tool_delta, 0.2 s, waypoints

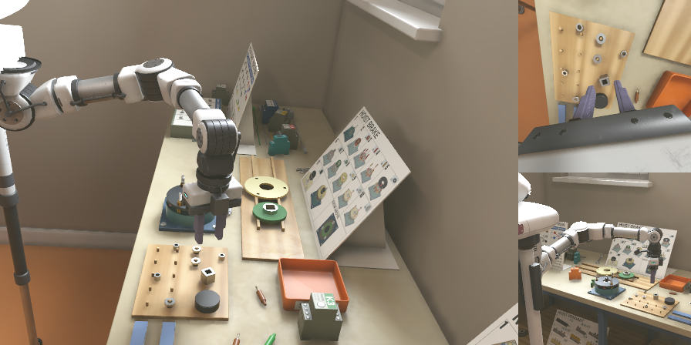R -42 571 816, -1 100 1, 87 0 49, 34. Base. Camera 684, 5 45 89, 99 -11 0

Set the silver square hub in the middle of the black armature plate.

R481496541499499492500 B500500500
